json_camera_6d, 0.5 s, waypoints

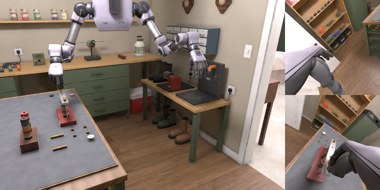R -481 -50 1237, 0 93 36, 30 34 -89, 5, tips 16 35 124, 21 54 125, 5 56 125, -12 43 56, -28 40 51. L 312 -128 1252, 0 93 36, -21 -35 91, 96, tips 15 12 123, 26 -105 124, 5 -106 125, -16 -106 122, -40 -102 103. Base. Camera 584, 0 -93 -36
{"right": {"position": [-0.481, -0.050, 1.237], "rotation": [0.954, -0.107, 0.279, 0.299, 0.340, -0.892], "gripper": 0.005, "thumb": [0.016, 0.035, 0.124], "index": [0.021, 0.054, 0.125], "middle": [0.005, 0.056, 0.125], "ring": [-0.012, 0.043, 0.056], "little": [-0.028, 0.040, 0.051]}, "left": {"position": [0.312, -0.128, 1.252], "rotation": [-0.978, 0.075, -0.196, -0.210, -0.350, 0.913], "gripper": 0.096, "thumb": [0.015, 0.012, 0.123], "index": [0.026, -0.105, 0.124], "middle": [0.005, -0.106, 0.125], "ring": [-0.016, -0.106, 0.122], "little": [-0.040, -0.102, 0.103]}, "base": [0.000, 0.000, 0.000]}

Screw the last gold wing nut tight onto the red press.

{"right": {"position": [-0.481, -0.045, 1.239], "rotation": [0.954, -0.107, 0.279, 0.299, 0.340, -0.892], "gripper": 0.000, "thumb": [0.016, 0.048, 0.120], "index": [0.021, 0.050, 0.124], "middle": [0.005, 0.047, 0.121], "ring": [-0.012, 0.043, 0.056], "little": [-0.027, 0.040, 0.051]}, "left": {"position": [0.312, -0.128, 1.252], "rotation": [-0.978, 0.075, -0.197, -0.210, -0.350, 0.913], "gripper": 0.096, "thumb": [0.015, 0.012, 0.123], "index": [0.026, -0.105, 0.124], "middle": [0.005, -0.106, 0.125], "ring": [-0.016, -0.106, 0.122], "little": [-0.040, -0.102, 0.103]}, "base": [0.000, 0.000, 0.000]}
